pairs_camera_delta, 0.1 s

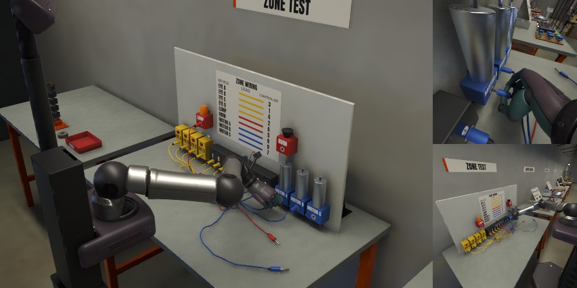R 232 237 1815, 42 66 62, 64 27 -72, 3, tips 18 34 106, 18 58 108, 7 45 63, -10 43 56, -22 42 51. Base. Camera 1077, -2 -89 -45

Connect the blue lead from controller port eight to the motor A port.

position x=+8 y=-4 z=+7 rotation rx=+0.0 ry=-0.1 rz=-0.1 grip=-3 thumb thumb_x=+2 thumb_y=+21 thumb_z=-13 index index_x=+6 index_y=-22 index_z=-17 middle middle_x=+0 middle_y=+0 middle_z=+0 ring ring_x=+0 ring_y=+0 ring_z=+0 little little_x=+0 little_y=+0 little_z=+0 | base forward=+0 left=+0 turn_left=+0.0
